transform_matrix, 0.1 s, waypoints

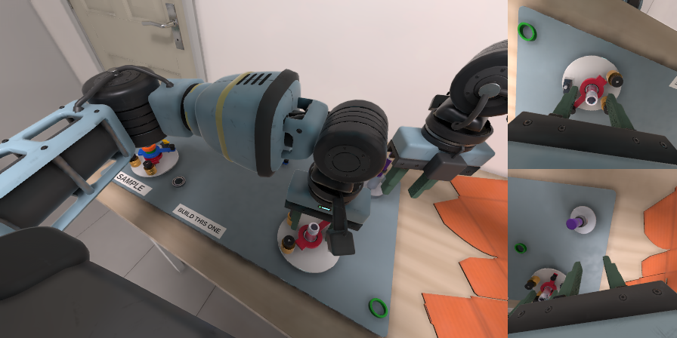R 540 -138 106, 1 0 -100, 21 -98 0, 39. L 423 -3 60, 0 0 -100, -1 100 0, 53. Base. Head 22 47. Camera 217 30 414, 63 26 -73, 38 -93 0
right matrix: 0.977 0.211 0.007 0.540 0.211 -0.977 0.004 -0.138 0.008 -0.002 -1.000 0.106; gripper: 0.039
left matrix: -1.000 -0.007 0.004 0.423 -0.007 1.000 -0.001 -0.003 -0.004 -0.001 -1.000 0.060; gripper: 0.053
base: 0.000 0.000 0.000
head: 0.386 0.821

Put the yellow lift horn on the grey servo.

right matrix: 0.978 0.209 0.007 0.540 0.209 -0.978 0.003 -0.138 0.007 -0.002 -1.000 0.106
left matrix: -0.992 -0.123 0.001 0.461 -0.123 0.992 -0.002 0.037 0.000 -0.002 -1.000 0.092; gripper: 0.024
head: 0.383 0.821
